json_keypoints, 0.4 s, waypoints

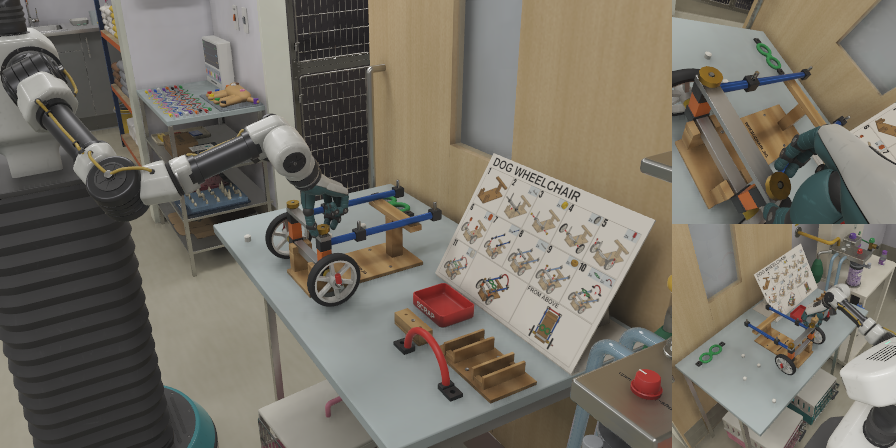R 479 -523 172, -1 -1 -100, 89 45 -1, 35, tips 15 21 124, 23 71 125, 6 72 125, -10 40 66, -21 39 59. Base. Camera 0 -1630 734, 38 82 -42, 90 -44 -5
{"arm": {"points": [479.5, -522.1, 292.4, 454.2, -535.4, 172.6, 503.5, -510.2, 172.2], "thumb": [15.1, 21.3, 124.2], "index": [23.3, 71.5, 125.1], "middle": [6.4, 71.9, 125.5], "ring": [-9.9, 39.8, 65.6], "little": [-21.4, 39.3, 59.2]}, "base": [0.0, 0.0, 0.000]}

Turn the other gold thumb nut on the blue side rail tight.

{"arm": {"points": [481.0, -521.8, 292.1, 469.6, -541.3, 172.2, 492.2, -503.2, 172.0], "thumb": [15.2, 27.5, 124.2], "index": [23.4, 65.8, 125.1], "middle": [6.4, 65.0, 125.5], "ring": [-10.0, 39.8, 65.3], "little": [-20.9, 39.4, 59.1]}, "base": [0.4, 0.0, 0.001]}
